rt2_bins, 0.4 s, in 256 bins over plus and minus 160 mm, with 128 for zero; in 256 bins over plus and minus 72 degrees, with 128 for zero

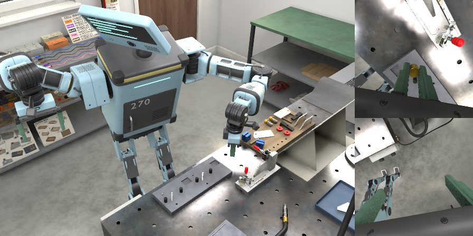R 337 -482 426, 0 0 -100, 0 -100 0, 110. L 470 206 133, 0 0 -100, 78 -62 0, 16. Base. Camera 1329 -505 1125, -71 37 -59, 48 88 -2

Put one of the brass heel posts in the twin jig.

0 128 128 128 128 128 128 0 135 56 116 129 128 115 254 128 128 128
